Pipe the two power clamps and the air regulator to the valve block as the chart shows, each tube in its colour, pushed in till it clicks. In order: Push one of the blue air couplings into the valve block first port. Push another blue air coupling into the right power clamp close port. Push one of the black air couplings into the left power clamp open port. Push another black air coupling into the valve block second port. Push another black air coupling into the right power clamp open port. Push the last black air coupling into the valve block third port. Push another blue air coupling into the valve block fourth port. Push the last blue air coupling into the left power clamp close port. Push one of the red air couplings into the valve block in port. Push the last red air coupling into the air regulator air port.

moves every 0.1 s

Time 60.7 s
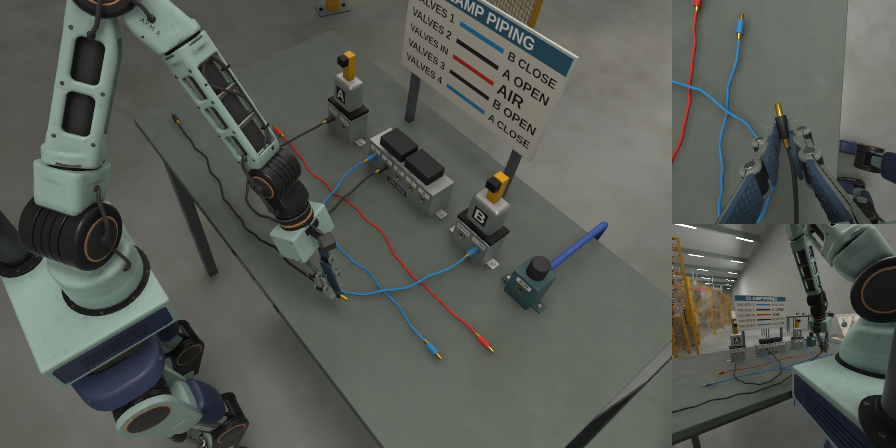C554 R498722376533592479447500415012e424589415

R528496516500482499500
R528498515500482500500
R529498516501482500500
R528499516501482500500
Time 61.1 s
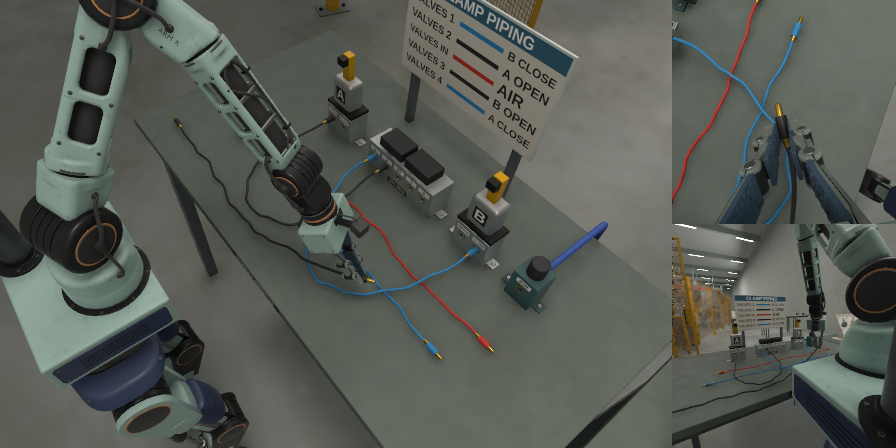C554 R510721383537592488471499404012e432587406

R529499516501482500500e520499480
R529499517501481500500
R529499517501481499500
R528499515500482499500
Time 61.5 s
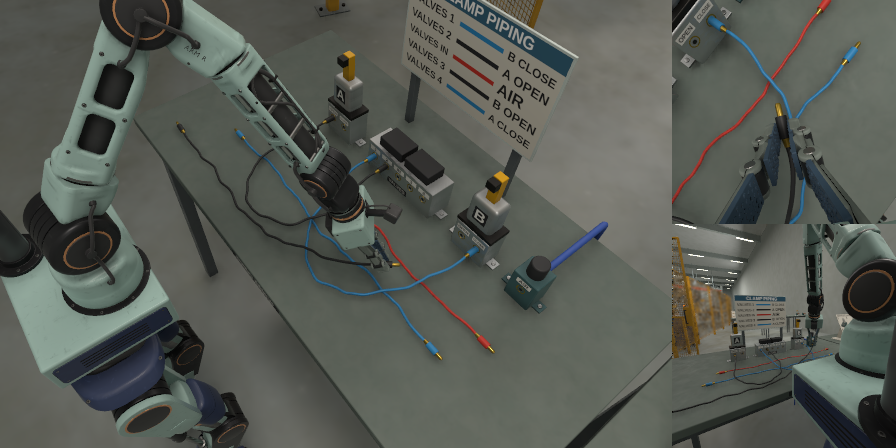C554 R523721390539592499500499400012e440588398

R528499516500482500500
R527499517501482500500
R529499516501482500500
R528500515501482500500
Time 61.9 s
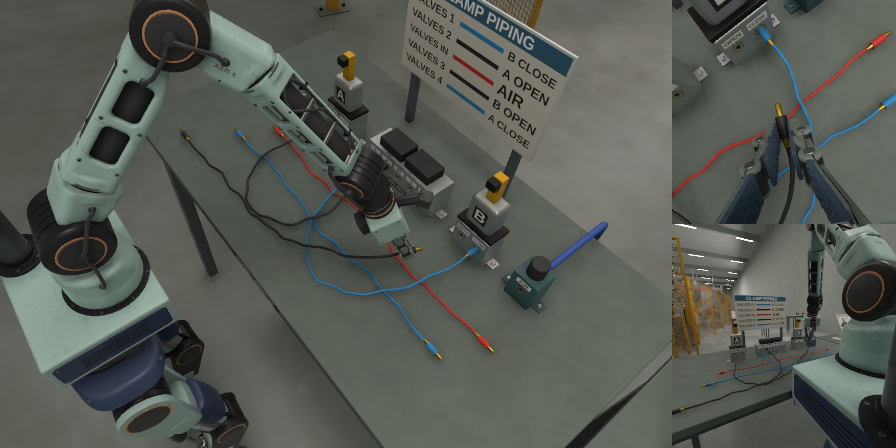C554 R536721396537592510527500404012e449591392

R528502516501482499500
R528505516500483499500
R527509516500483499500
R524519516500484500500e527525495
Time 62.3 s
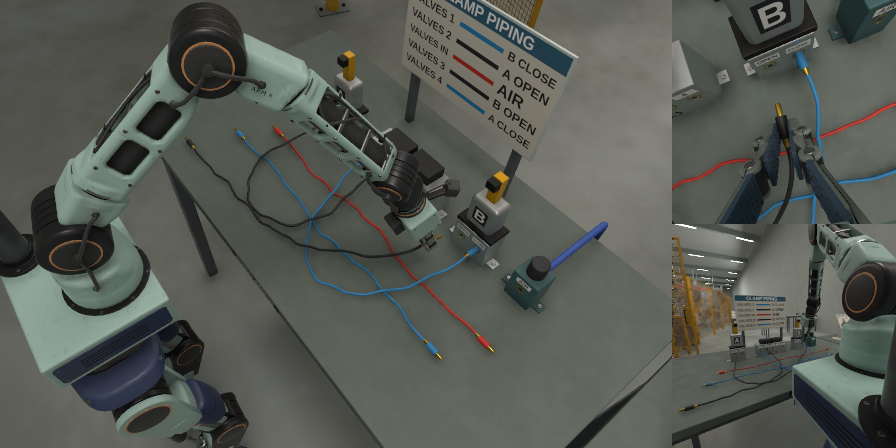C554 R548725404533592519551500414012e459598389

R522527514501486500500e528529497
R520529514501492499500e524528500
R516523512
R509512508
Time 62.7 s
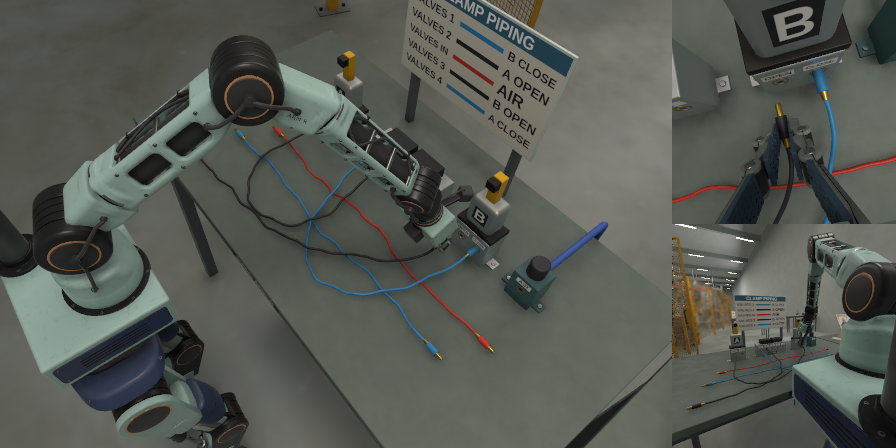C554 R556736409531592523560500420012e469610389

hold
R500500500500500500500
hold
hold
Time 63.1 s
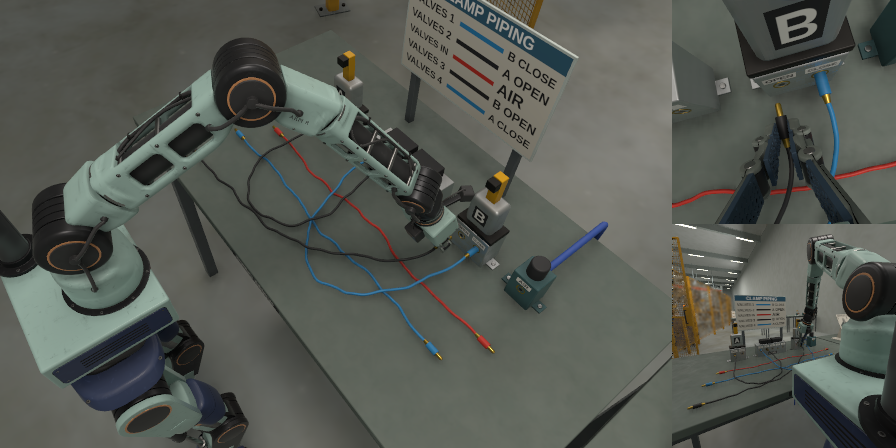C554 R556736409531592523560500420012e470611390

R506500499
R513500498
R513500501
R510500503
